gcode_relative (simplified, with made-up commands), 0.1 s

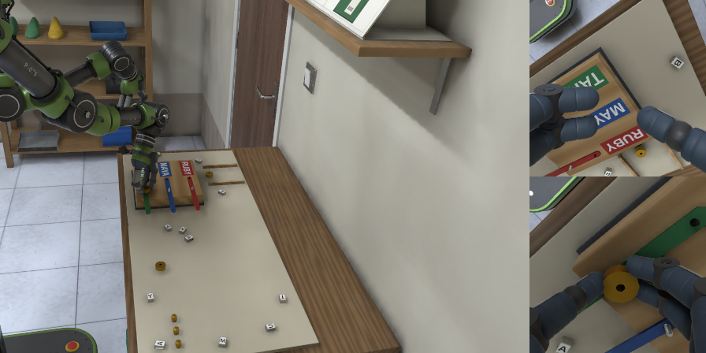R 426 129 77, 1 0 -100, 56 83 1, 17, tips 0 -17 144, 12 15 145, -12 19 146. L 413 365 216, 3 -1 -100, 61 79 1, 26, tips 0 22 129, 12 -21 131, -12 -21 131. Base. Camera 344 -1264 957, 28 82 -51, 96 -27 10

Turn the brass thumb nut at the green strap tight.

T1 G91 G1 X0.4 Y0.3 Z0.0 A0.0 B0.0 C-11.9 S2.4
T2 G91 G1 X0.0 Y0.0 Z0.0 A0.0 B0.0 C0.0 S26.4
